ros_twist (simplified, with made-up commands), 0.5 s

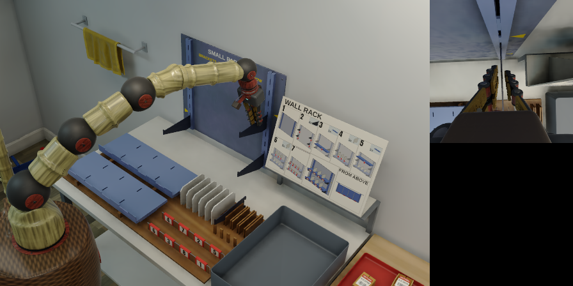R 914 159 312, 29 13 -95, 41 -91 0, 14. Camera 93 -1260 1425, 33 73 -60, 91 -41 1

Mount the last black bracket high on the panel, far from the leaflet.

twist: {linear: {x: -0.025, y: -0.011, z: 0.056}, angular: {x: 0.00, y: 0.00, z: 0.00}}
gripper: {position: 0.014}
